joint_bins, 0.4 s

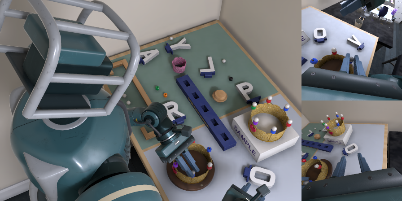R joints -5 53 -14 131 -143 48 16, 438 -218 143, 71 38 -59, 46 -89 0, 36. L joints 0 8 -38 124 -149 73 -28, 324 -70 104, 26 -74 -63, -95 -32 -2, 13. Torso joints 442. Base. Camera -2 -488 1145, 25 55 -80, 90 -43 -1

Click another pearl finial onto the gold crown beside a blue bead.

128 128 128 128 128 128 128 84 127 129 128 126 129 125 126 1 128 128 128 128
